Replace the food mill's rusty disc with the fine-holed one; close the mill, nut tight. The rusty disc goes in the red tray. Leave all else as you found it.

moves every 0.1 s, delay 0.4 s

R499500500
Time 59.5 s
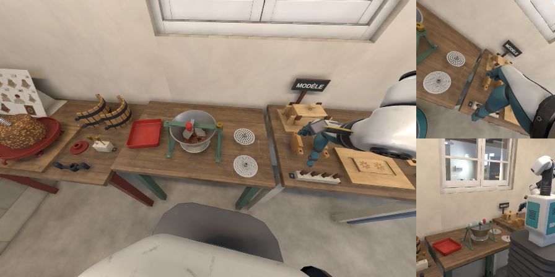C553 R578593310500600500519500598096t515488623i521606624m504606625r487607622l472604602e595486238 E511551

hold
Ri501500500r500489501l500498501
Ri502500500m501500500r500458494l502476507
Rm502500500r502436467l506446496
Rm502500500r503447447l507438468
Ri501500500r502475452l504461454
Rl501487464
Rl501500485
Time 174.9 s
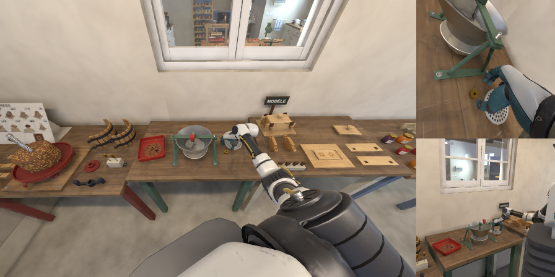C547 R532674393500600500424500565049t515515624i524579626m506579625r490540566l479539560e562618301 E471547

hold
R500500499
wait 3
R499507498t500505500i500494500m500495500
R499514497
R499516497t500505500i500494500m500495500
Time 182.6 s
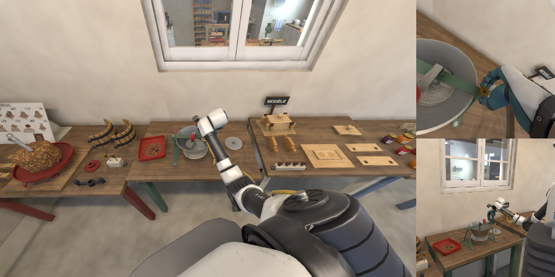C547 R510643393499600500520500598021t516528624i524562625m506565625r490543555l478542550e529624297 E471547

R501501499500548500500
R501501499500543500500
R501501499500528499500
R501501499500512500500
hold
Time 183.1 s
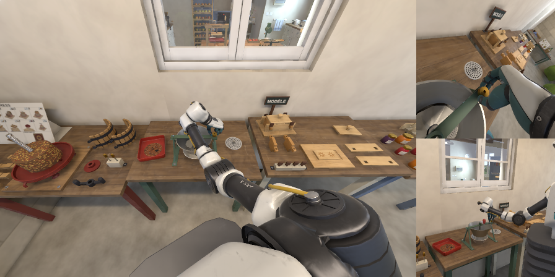C547 R510643393500600500594500533021t516527624i524562625m506564625r490543555l478542550e511610309 E471547

hold
R499501498t501515496i498493498m500493497
R497501498499499500500t500503500i500499500m500499500
R497501498499497500500t500498500i500502500m500502500
R497501498500493500500t500496500i500503500m500503500
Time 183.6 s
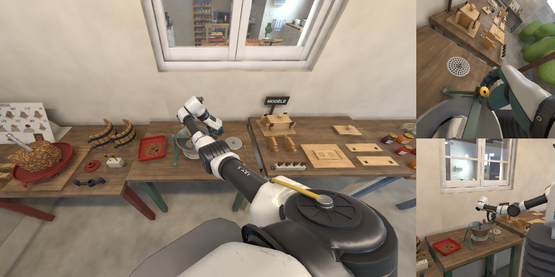C547 R511643393500600501600500491021t516527624i524562625m506564625r490543555l478542550e507597317 E471547

R498502498500480500500t500493500i500508500m500507500r500499502l500499501
R498501498500465500500i499509500m500507500l501497503
R499500498501453500500t500497500r500500505l500499504
R500499498501446500500i499502500m500501500r500499504l501498504
R501499497500444500500t500501500r500499507l501499505
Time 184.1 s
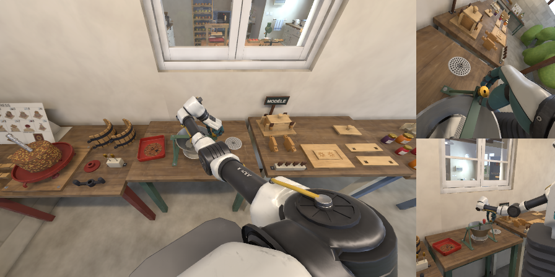C547 R510643393500600500600500499027t516524625i524566625m506568625r490543555l478542550e507598317 E471547

R500499498500444500500i500499500l501499504
R500500499500443500500r500499505l500500503
R500500499501443500500r500500502
R500499499501445500500l500500501
R500499499500445500500
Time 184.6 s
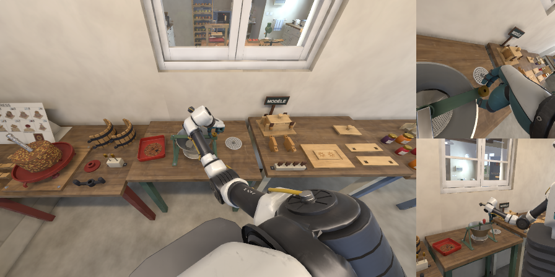C547 R510644392500600500563500578037t516521625i523572625m506573626r490541563l479539557e517618301 E471547

R500499500500446500500
R500500500499446501500
R500499500499447501500
R500499500499448501500
R500499500499448501500
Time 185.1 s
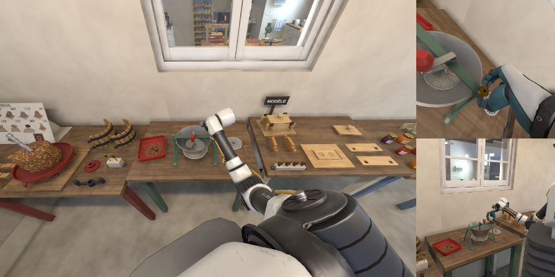C547 R510644392501600500466500594037t516521625i524572625m506573626r490540566l478539559e539624298 E471547

R500499500500448500500
R500499500500453500500
R499499500499462501500
R499499500500469500500
R500499499500473500500
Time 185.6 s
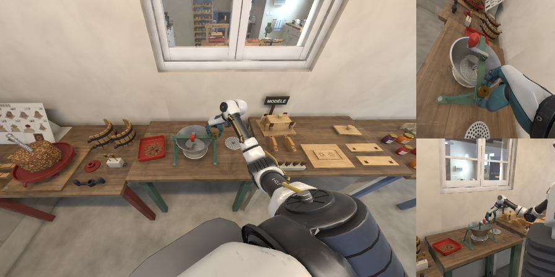C547 R510644392501600500403501525037t516521625i524572625m506573626r490540566l478539559e551612311 E471547

R499499499500476500500
R499499498500484500500
hold
hold
hold
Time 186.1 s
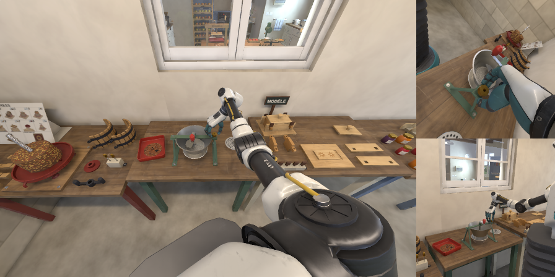C547 R510644393500600500406500467037t516521625i524572625m506573626r490540566l478539559e537596325 E471547

hold
R500500499t499506500i500495500m500494500
R501499499500501500500
R501499499t500506500i500495500m500494500
R500500498500502500500t500506500i500495500m500494500
R500500499501504500500t500505500i500499500m500499500
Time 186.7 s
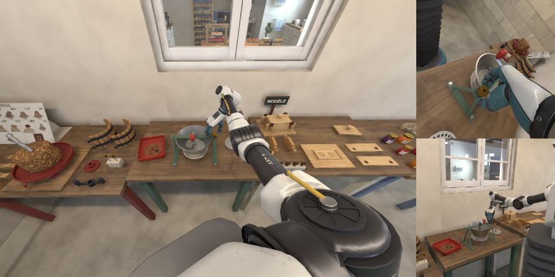C547 R510644392500600500411500454037t516521625i524572625m506573626r490540566l478539559e533589329 E471547

R501500499501508500500t500505498i500498499m500497498
R501500499500518499500t501514496i499493498m500493497r500500498l501501499
R500500498500527500500t502521493i498488497m500487495r500500497l501501497
R500500498500531500500t503523492i498487496m500486495
R500500498500536500500i498487496r500500497
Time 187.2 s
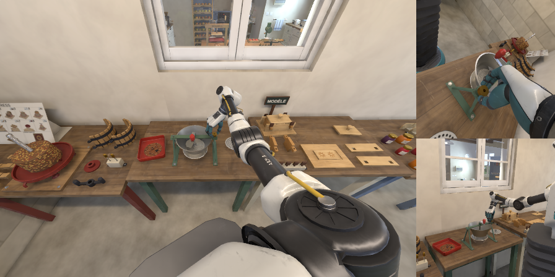C547 R511643392500600500410500457025t515527625i524567626m506567626r490540566l478539559e535591328 E471547

R500500498500544500500t504523492m499486495r500500497l500500498
R500500498501550500500l500500498
R499500498501554500500t505523492r500500497l500501498
R499500498501555501500
R499500499500554501500m500487495r500501497l500501498
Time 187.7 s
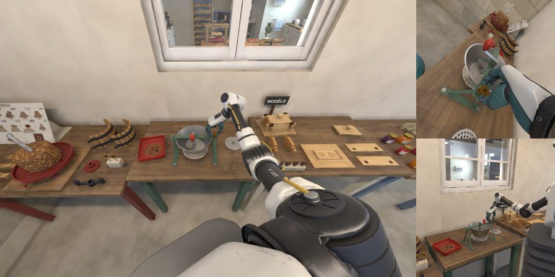C547 R511644392501600500400501504022t514530624i524566625m507567625r490540563l479540556e547606317 E471547

R498500499500554500500
R498500499500556499500
R498500499500557499500r500501498l500501498
R498500499500557499500
R498500500500557499500
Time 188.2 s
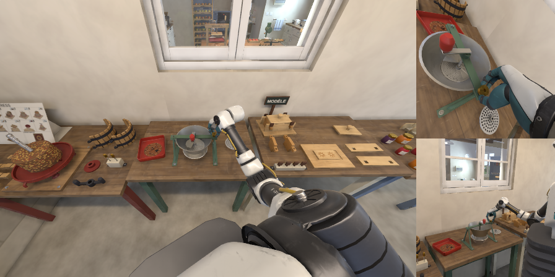C547 R510644392499600500445500584021t515530624i524566625m506566625r490541559l478541554e548621301 E471547

R498500500499558499500
R498500500499557499500r500501499
R498500501500556499500
R499500500500553499500
R499499500500545499500
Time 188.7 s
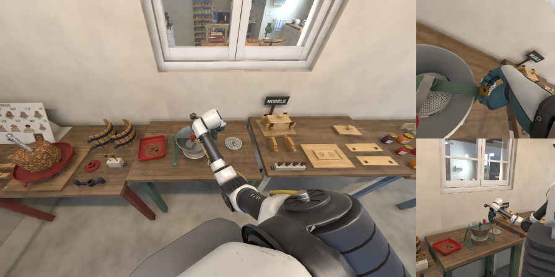C547 R510644392499600500544500590022t515529624i524566625m506566625r490542556l478542551e523623298 E471547

R499499500499538500500
R500500500499533501500
R500499500500526500500
R500499499500513500500
hold
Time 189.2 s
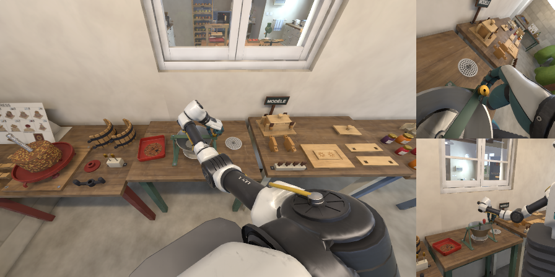C547 R510644392500600501599500515021t514529624i524566625m506566625r490543556l478542551e509605312 E471547

hold
Rt504518495i498491498m500491497
R499499499500499500500t501506498i499497499m500497499
R499499499500496500500t500499500i500501500m500501500
R499500499500491500500t500497500i500503500m500503500
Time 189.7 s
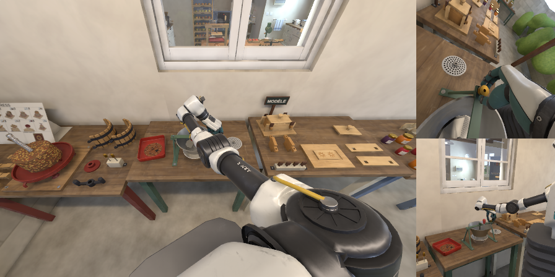C547 R510644392500600500598500479021t514529624i524566625m506566625r490543555l478542551e506592320 E471547

R499500499500480500500t500496500i500505500m500505500
R499500498500469500500t501493500i500507500m500506500r500500503l500498504
R500500497500462500500i500504500m501504499r500499504l500499503
R500500497500454500500t501497500i500501500r500498507l501498506
R500500498500447500500m501500500r500499503l500500503
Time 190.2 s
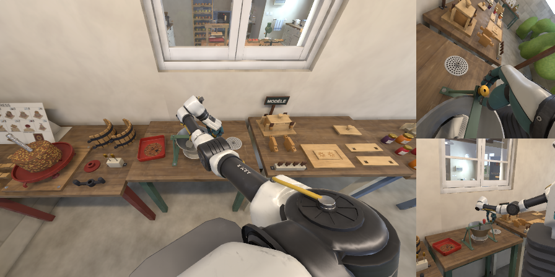C547 R510644393500600500599500489027t514527624i524568625m506569626r490543555l478542551e506595318 E471547

R500500498501444500500m500499500r500500502l500500503
R500499498501444499500r500500502l500500502
R501499498501444499500r500500503
R501499499500444500500
R500499499500444500500r500500502l501500501
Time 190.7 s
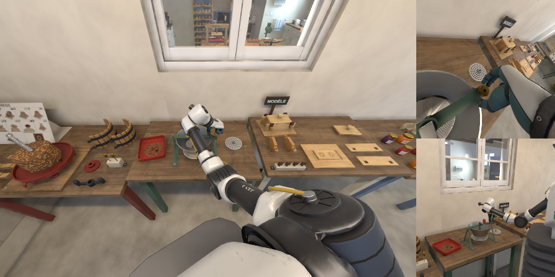C547 R510644392499600499576501565037t515521624i524572625m507573625r490541562l478540556e514615304 E471547

R500499499500445500500
R500500499500446501500r500499501
R500500500499447501500r500499501l500499501
R500499500499446501500
R501499501499447501500
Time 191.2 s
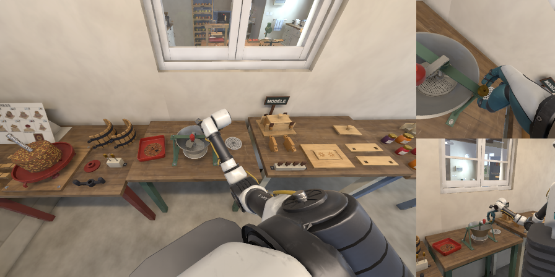C547 R510644392501600500483500599036t515521624i524572625m506572625r490541565l478540558e535625297 E471547

R501499501499449501500
R500499501500449500500
R499498500500453500500
R499499499500462500500
R500499500500470500500
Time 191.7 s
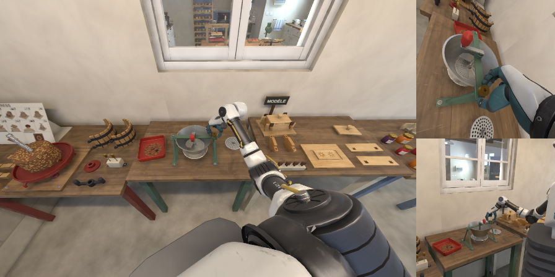C547 R511644392501600500409501541036t515521624i524572625m506572625r490540566l478539560e552615308 E471547

R500499500500474500500
R499499499500477500500
R499499498500485500500
hold
hold
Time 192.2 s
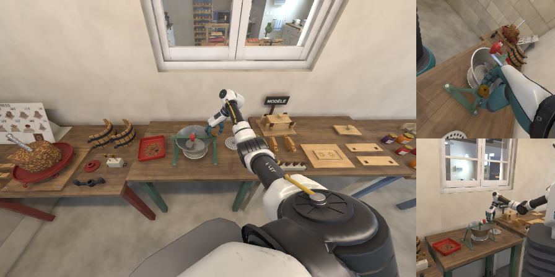C547 R511644393500600500404500471036t515521624i524572625m506572625r490540566l478539560e540599323 E471547

hold
R499500499t500505500i500496500m500495500
R499500499500501500500
R499500498t500505500i500496500
R500500498500502500500t500504500i500496500m500495500
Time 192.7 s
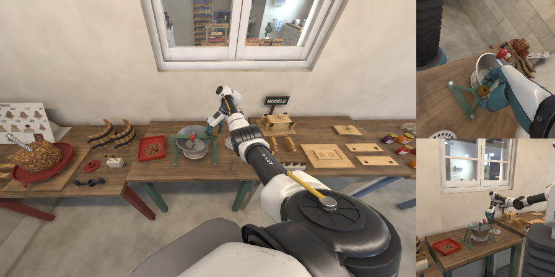C547 R511644392500600500411500454036t515521624i524572625m506572625r490540566l478539560e534589329 E471547

R500500499500504500500t500504500i500496500m500501500
R500500499500508499500t500504500i499500500m500501500
R500500499500518499500t500505499i499498500m500497499
R500500498501527500500t501513496i499493498m500491497r500501498l500500498
R500500498501531501500t503520493i499488496m499487495r500500497l501500497
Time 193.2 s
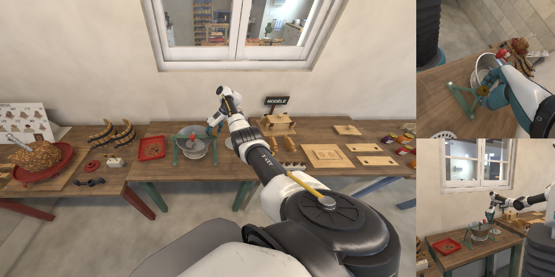C547 R511644392500600500410500456027t515526624i524568625m506568625r490540566l478539560e534590328 E471547

R500500498500536501500t503521492i499487496m499487495
R500500498500544500500r500500497l501501497
R499499498500550500500i498489497r500500497
R499499498500553500500l501500498
R498499498500554500500r500500497l500500498
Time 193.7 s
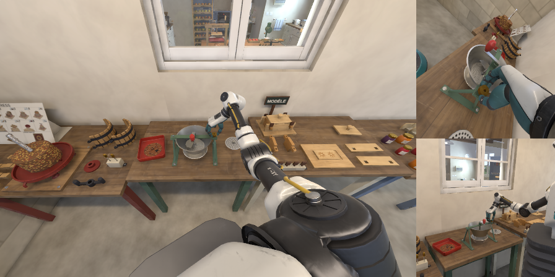C547 R511644392500600500400500496022t514530624i524566625m506567625r490540564l479539557e544603320 E471547

R498499498501554500500
R498499499501555500500r499500497l500500498
R498499499500556500500
R498500499500557499500m500489496r500501498l500501498
R498500499500558499500
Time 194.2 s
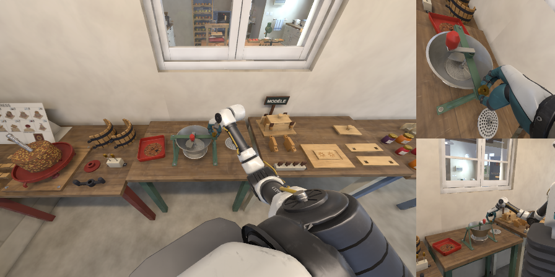C547 R510644392500600500437501578021t514530623i524566625m506566625r491540560l479540554e551619304 E471547

R498499500499558499500
R498499500499558499500t504520493r499501499l500501499
R498499500500557499500
R498499500500556499500
R499499500500553500500t503521493r500502499
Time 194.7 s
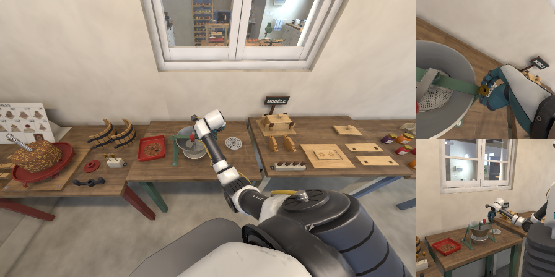C547 R510644392499600500534500594022t515530623i524566625m506566625r490541557l479541552e528624296 E471547

R499499500500545500500
R499499500500537500500
R499499500499533500500
R500499500499526500500
R500499499500513501500
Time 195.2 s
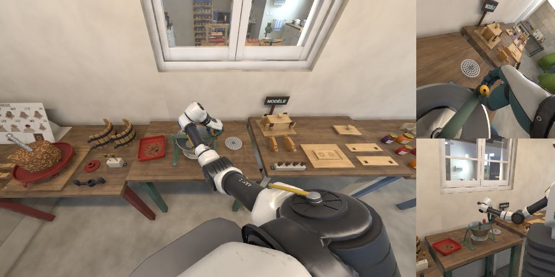C547 R510644392500600501598500522022t515529624i524566625m506566625r490542556l478541551e510610309 E471547

hold
hold
Rt503516495i498492497m500492497
R499499499500499500500t501506499i499497499m500497499
R499499499500498500500t500499500i500501500m500501500
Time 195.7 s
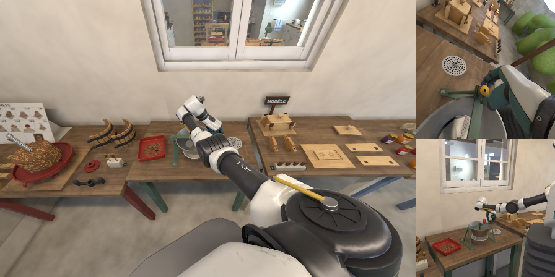C547 R510644392500600500598500479022t514529623i524566625m506566625r490543556l478541551e505592320 E471547

R499499499500495500500t500497500i500503500m500503500
R499500499500483500500t500495500i500505500m500505500
R499500499500471500500t501494500i500506500m500506500r500498504l500499504
R499500497500464500500i500503500l500499503
R500500497500456500500m500501500r500498507l501498506
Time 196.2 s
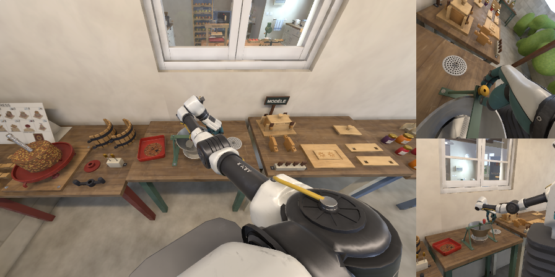C547 R510644392500600500598500482025t514528624i524567625m506567625r490543556l478541551e506592320 E471547

R500500497500449500500r500500504l500500503
R500500498501446500500r500500503l500500503
R500499498501445500500r500500502l500500502
R501499498501443499500r500500502
R501499499500443499500r500500502
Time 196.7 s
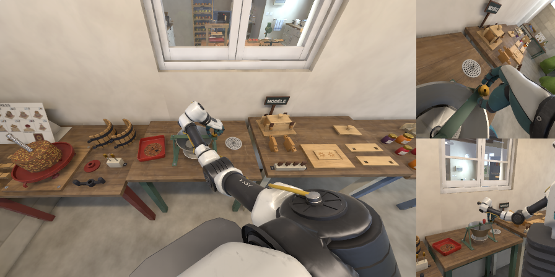C547 R510644392500600499590501543036t515522624i524572625m506573625r490541561l478540555e511610308 E471547

R500500499500443500500r500500502l501500501
R500499499500443501500
R500499499500444501500r500499501
R500499500500445501500l500499501
R500499500499446501500
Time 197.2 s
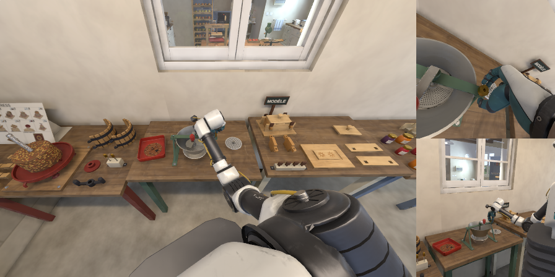C547 R510644392501600500510500599036t515521624i524572625m506572625r490541564l478540558e528624297 E471547

R500499500499447500500
R500499501499448500500
R500499501499448501500
R500499501500453501500
R500499500500462501500
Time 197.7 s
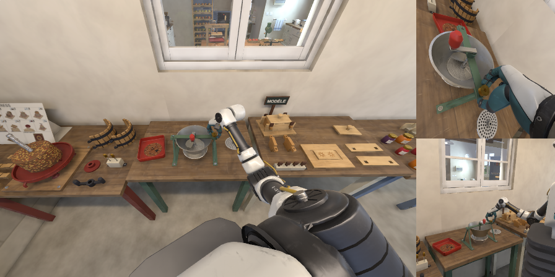C547 R510644392501600500421501561036t515521624i524572625m506572625r490540566l478539559e551619304 E471547

R500499500500467500500
R499499499500470500500
R499499498500481500500
R499499498
hold
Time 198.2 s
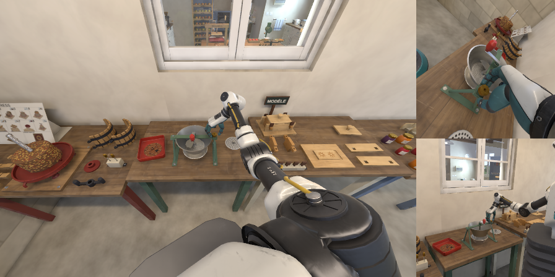C547 R511644392500600500401500483036t515521624i524572625m506572625r490540566l478539560e544603320 E471547

hold
Rt500504500i500497500m500495500
hold
R499500499500501500500i500497500
R499500499500502500500t500503500i500497500m500495500
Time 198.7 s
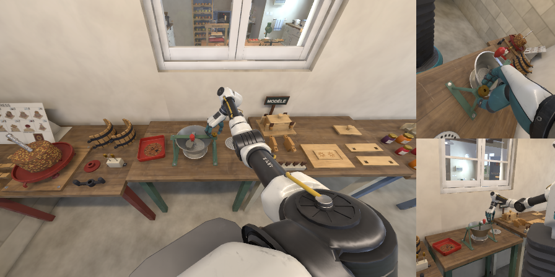C547 R511644392500600500408500461036t515521624i524572625m506572625r490540566l478539560e536593327 E471547

R500500499500504500500i500497501m500501500
R500500499500508500500t500503501i500497501
R501500499501519499500i500496501
R501500498501530499500t500504500i500500499
R500500497500538500500t500505500
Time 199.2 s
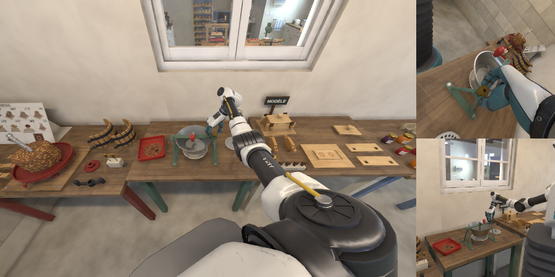C547 R510644392500600500407500462028t515525624i524569625m506568625r490540566l478539560e536594326 E471547

R499500498500545501500t500501500i499495499
R498500499501549501500t501509498i499490499m500495499r500500499l501501499
R498500498501552501500t502517494i498486497m500491497r500500497l501500497
R499500498500554500500t503525491i497484495m500488496
R499500499500554500500t504525491m500490496r500500497l501500497
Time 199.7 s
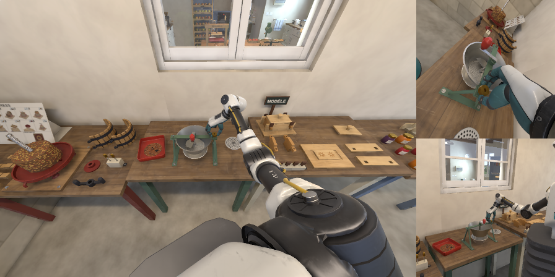C547 R511644392501600500401501511025t514529625i524568625m506570625r490540566l478539560e546606317 E471547

R498500499500555500500r500500497l501500497
R499500499500556500500
R499500500500556500500r500500497l500500498
R499500500500557499500r500500497l500500498
R499500500500557499500
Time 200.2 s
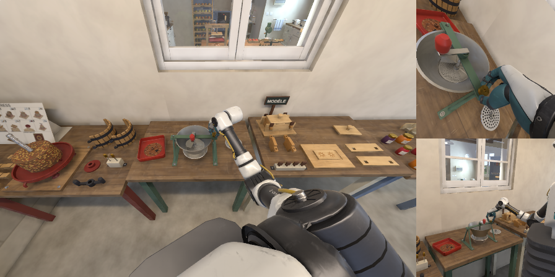C547 R510644392500600500453500588022t514530624i524566626m506567625r490540563l479539556e548621301 E471547

R499500500499557499500
R499499500499556499500r500501498l500501499
R499499500500556499500t503517495i498488497m500495499l500501499
R499500500500554499500t504520493i498487496m500493498
R500499500500546499500t504523492i498486496m500492497r499501499l500501499
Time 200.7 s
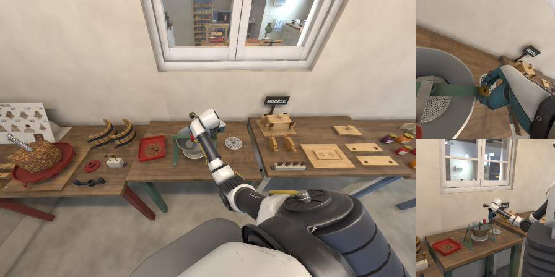C547 R510644392499600500551500586022t515530624i524566626m506567624r491540559l479539553e524623297 E471547

R500500500500538500500t504524491i497485495m500491496
R500500500501534500500r499502499l500501499
R500499499500527500500l500501499
R500499499500514500500t504521493i498486496m500492497
Rt504516495i498488497m500495498r500501499
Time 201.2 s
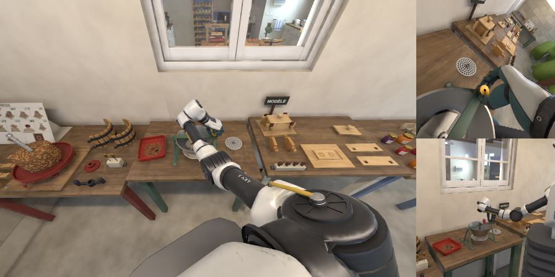C547 R510644392500600500599500510022t515530624i525566626m506567625r490541557l479540552e509605312 E471547

hold
Rr500501500
Rt502510497i499493498m500497499
R500499499500499500500t500501500i500499500m500499500r500499500
R500499498500498500500t500498500i500502500m500502500r500499500
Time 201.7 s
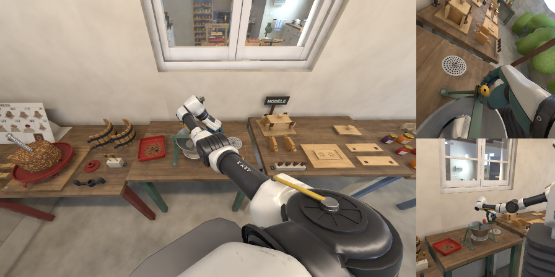C547 R510644392501600500598499479022t515530624i524566626m506567625r490543556l478542551e505591320 E471547

R500499498500496500500t500497500i500504500m500504500
R499500499500489500500t500493499i500508499m500508500r500499502l500499501
R499500499500476500500t500493499i500506499m500505500r500499504l501498505
R499501497500466500500t500495500i499503499m500501500r500497505l500499504
R499500497500460500500t500499500r500499506l501498504
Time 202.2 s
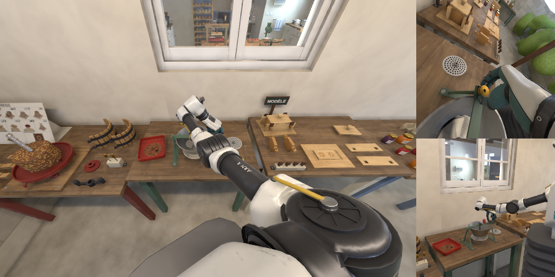C547 R510644392500600500598500481026t515527625i524567626m506568625r490542556l478542550e505592320 E471547

R500500498500453500500i499499500l501499504
R500500498500447500500r500501503l501499504
R500500497500444500500r500500502l500501503
R500499498501444500500r500500502l500500502
R501499499501444500500r500500502
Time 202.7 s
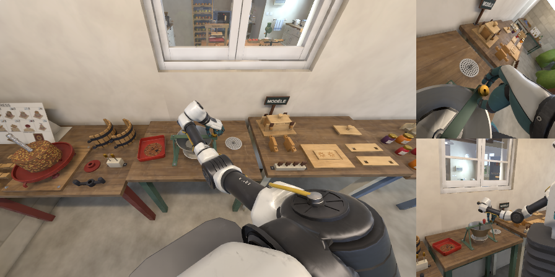C547 R510644392500600500594500535037t515521624i524573625m506573625r490540562l478539555e510608310 E471547

R501499499500443500500
R500499499500444500500
R500499499500446501500
R500499499500446501500
R500499500500446501500
